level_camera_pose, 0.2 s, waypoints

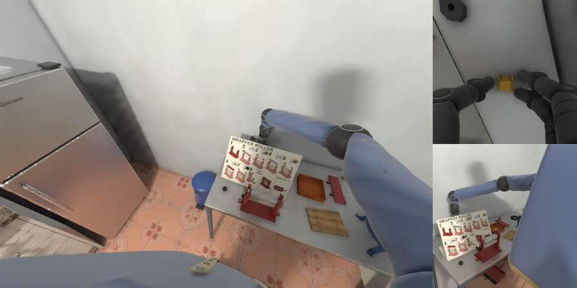R 308 841 725, -2 100 -2, 70 3 71, 32, tips 0 -28 176, 15 26 178, -15 26 178. Camera 871, 0 70 71, 100 0 0
R577710431498600498570503571032t500500500i500500500m500500500

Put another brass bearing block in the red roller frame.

R577711431498600499570502571024t500507498i500494499m500495499
